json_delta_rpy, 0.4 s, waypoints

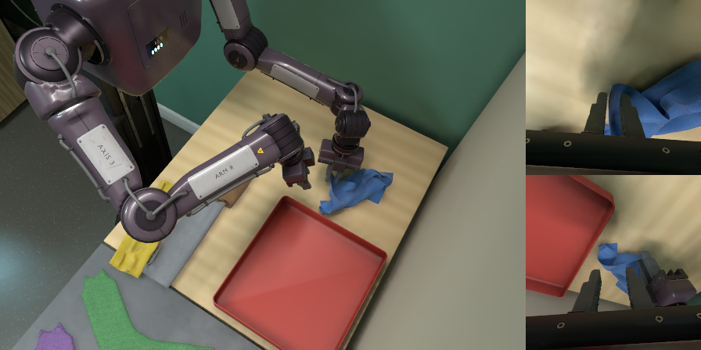R 467 39 951, 30 21 -93, -57 82 0, 30. L 505 148 824, 2 -21 -98, 94 34 -6, 15. Base. Camera 656 -490 1957, -24 42 -88, 84 54 2

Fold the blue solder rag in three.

{"right": {"position": {"x": 0.1, "y": 0.0, "z": -0.1}}, "left": {"position": {"x": 1.0, "y": -0.4, "z": -3.5}, "rotation": {"roll": -0.9, "pitch": 0.1, "yaw": 0.8}}, "base": {"forward": -0.1, "left": -0.1, "turn_left": 0.0}}
